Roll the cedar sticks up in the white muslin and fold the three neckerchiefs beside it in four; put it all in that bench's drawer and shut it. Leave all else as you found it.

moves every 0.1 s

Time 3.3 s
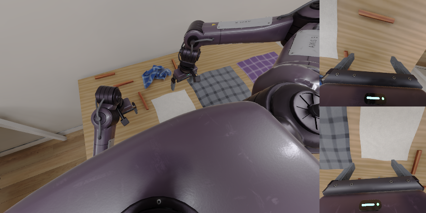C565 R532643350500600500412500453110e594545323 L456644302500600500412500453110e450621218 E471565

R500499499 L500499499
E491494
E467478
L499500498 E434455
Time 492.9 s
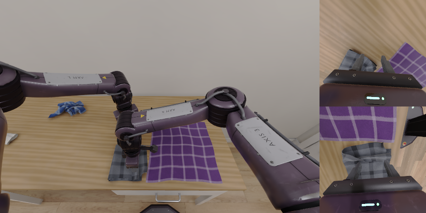C545 R470651304494600500503500400068e543559306 L459638348500600500585500553051e412536299 E500545

R486505498500504498500e478503495 L485499495500487501500
R493505499e488503497 L487501494500488500500
R495503500 L488500495500489500500
R494503499 L488500495500489500505
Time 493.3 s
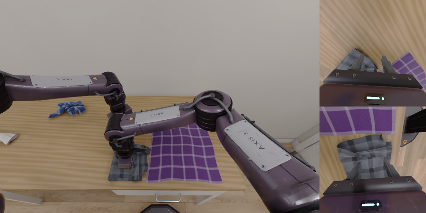C545 R464653304496600500500500400068e536560304 L452638346500600500573500568054e406536296 E500545

R494504499500500500500 L487501494500489500500
R494504498 L487501495500490500500
R496505499 L489501495500491500500
R497507499 L491500496500492501500
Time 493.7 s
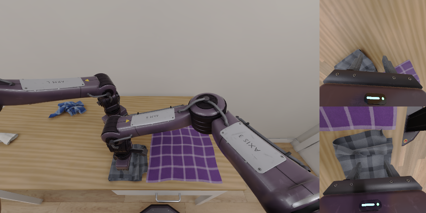C545 R462655304497600500500500400068e533562303 L447639345500600500563500578059e402538293 E500545

R499510499 L495499497500495501500
R502511499 L499499498500498500503
R506509499 L499500498500498500500
R508506499 L498500497500497500505
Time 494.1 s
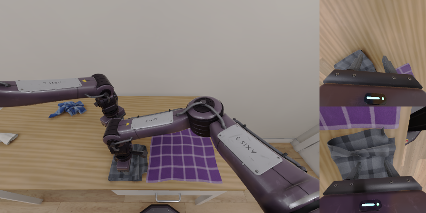C545 R462660304497600500500500400068e533564303 L445639344500600500557500582062e400538293 E500545

R510503499 L496500496500495500500
R512500499 L495500496500494500500
R513499499 L495500495500494500500
R513499499 L495500495500494500503
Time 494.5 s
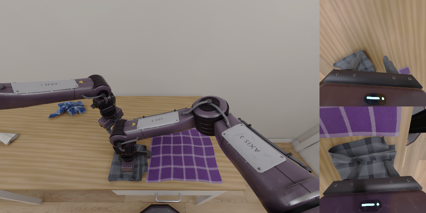C545 R467661304496600500500500400068e537565304 L442639342500600500549500587064e398539291 E500545

R513499499 L494500496500494501500
R513499499 L494500496500494501500
R513499500 L495500496500493500500e499499499
R513499500 L495500496500494500503
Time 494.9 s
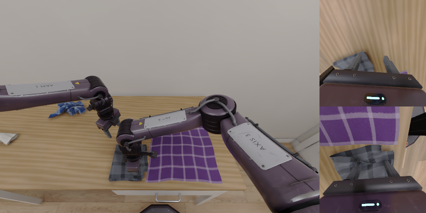C545 R472661304496600500500500400068e543564305 L439640341500600500540500591067e396539289 E500545

R515498499 L495500496500495500500
R518497499 L496500496500495500500
R519495499
R521493499500499500495 L502500496500498500503
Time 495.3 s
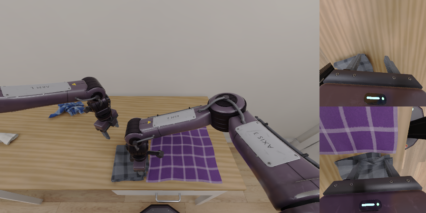C545 R479660304496600500500500400068e550563307 L437640340500600500534500594070e395539288 E500545

R525488501500496501500e525487503 L505505486500495500500
R529483503500493501500 L508511474500491500503
R531480503500491502495 L510515466501488500500
R531478504501490502500 L511516462501486500503
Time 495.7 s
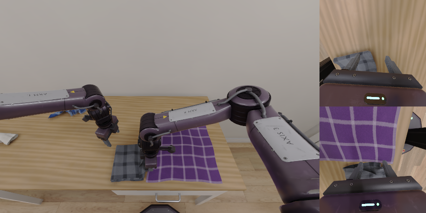C545 R491654305494600500509500400058e563557307 L440645330500600500522500598076e391542285 E500545

R531478504501489502495 L512517462500486500500
R528480504500490502500 L511516465500487500500
R522485503500493501497 L508512473500490500500e500504500
R514491501500495501500 L505507483499494500500e502503502
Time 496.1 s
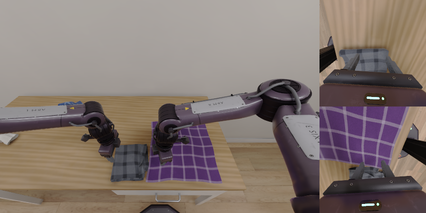C545 R503645307492600500523502403050e577551305 L444652316500600500503500600079e388546283 E500545

R506496500 L503502492500497500500e502502502
L501500496500499500500e501501501
hold
hold
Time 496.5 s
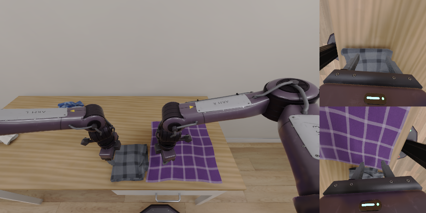C545 R504644308491600500526502403050e579550304 L445653314500600500500500600079e388547283 E500545

R501499499
hold
R502499499 L501499500
R503499499
hold
